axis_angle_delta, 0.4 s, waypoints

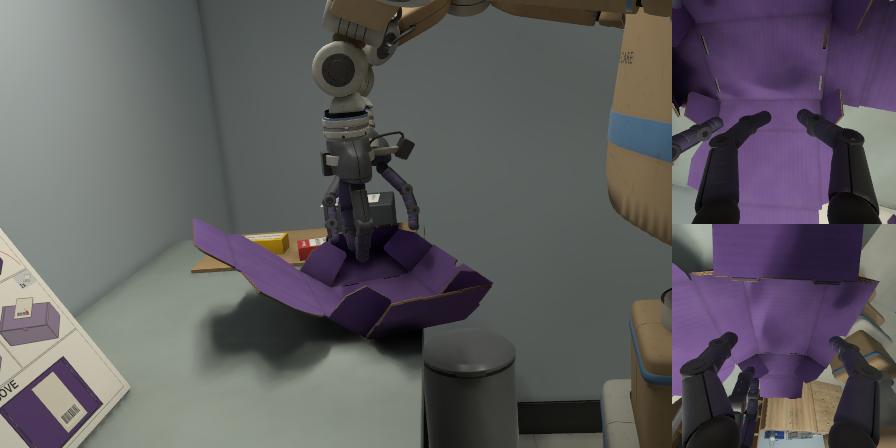R 448 -86 104, -16 27 -95, -85 -53 0, 109, tips 0 -63 146, 0 62 147. L 441 21 109, 4 -6 -100, -53 84 -7, 30, tips 0 24 146, 0 -23 146. Base. Camera 175 809 344, 34 -91 -24, -94 -32 -11

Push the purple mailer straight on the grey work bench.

right position: 0.0 0.1 -3.3; rotation: -0.70 0.05 0.72 0.4; gripper: 11.0; thumb: 0.0 0.0 0.1; index: 0.0 0.0 0.0
left position: 0.7 -0.3 -4.4; rotation: 0.47 0.85 -0.22 0.2; gripper: 3.0; thumb: 0.0 0.0 0.0; index: 0.0 0.0 0.0
base: 0.0 0.0 0.0
